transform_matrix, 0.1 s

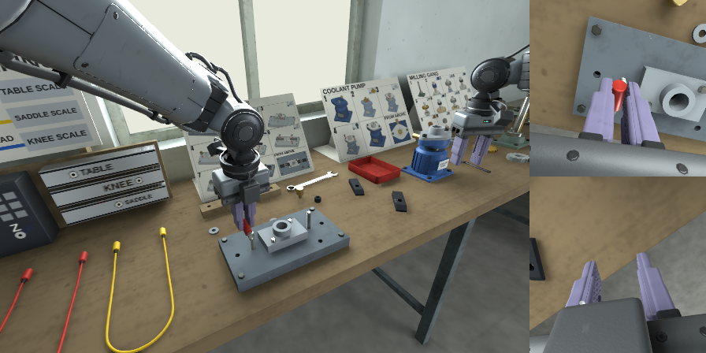R 202 -289 120, 0 1 -100, -48 -88 -1, 40. L 275 313 106, 14 1 -99, 7 -100 0, 14. Base. Camera -128 426 414, 82 -34 -46, -42 -91 -7
right matrix: 0.876 -0.483 0.004 0.202 -0.483 -0.876 0.006 -0.289 0.001 -0.007 -1.000 0.120; gripper: 0.040
left matrix: 0.988 0.066 0.141 0.275 0.065 -0.998 0.014 0.313 0.142 -0.005 -0.990 0.106; gripper: 0.014
base: 0.000 0.000 0.000

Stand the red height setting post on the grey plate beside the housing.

right matrix: 0.875 -0.485 0.004 0.202 -0.485 -0.875 0.007 -0.289 0.000 -0.008 -1.000 0.120
left matrix: 0.948 -0.160 0.277 0.263 -0.153 -0.987 -0.048 0.286 0.281 0.003 -0.960 0.112; gripper: 0.000
